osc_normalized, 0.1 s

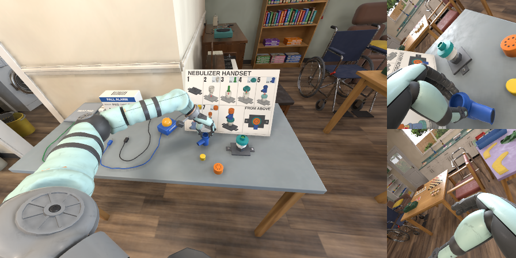R 385 -386 410, 93 27 -23, 21 -94 -28, 81, tips 13 -10 103, 18 89 104, 3 90 105. L 546 252 70, 0 0 -100, -51 86 0, 22, tips 13 -19 104, 17 -54 105, 3 -55 104. Base. Head 30 36. Camera 134 44 534, 61 40 -68, 50 -86 -6

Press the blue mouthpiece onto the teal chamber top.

[0.000, 0.000, 0.000, 0.000, 0.000, 0.000, -1.00, 0.000, 0.000, 0.000, 0.000, 0.000, 0.000, 0.000, 0.000, 0.000, 0.008, -0.038, 0.072, -0.002, -0.001, 0.070, 0.82, 0.000, 0.000, 0.000, 0.000, 0.000, 0.000, 0.000, 0.000, 0.000, 0.000, 0.000, 0.000, 0.000, 0.000]
